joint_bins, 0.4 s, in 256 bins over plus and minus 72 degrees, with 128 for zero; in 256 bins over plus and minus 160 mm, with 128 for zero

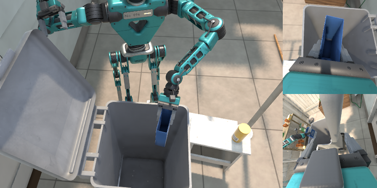R joints 144 116 -65 135 -68 102 -139, 232 -400 1254, 84 10 -53, -9 -94 -32, 94. L joints 101 22 -118 86 63 -36 -121, 620 37 963, 61 -29 -74, -44 -90 0, 53. Torso joints 216. Camera 1102 -142 1919, -56 8 -82, 17 99 -2

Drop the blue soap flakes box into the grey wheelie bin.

128 128 128 128 128 128 128 255 124 124 128 124 125 129 130 138 128
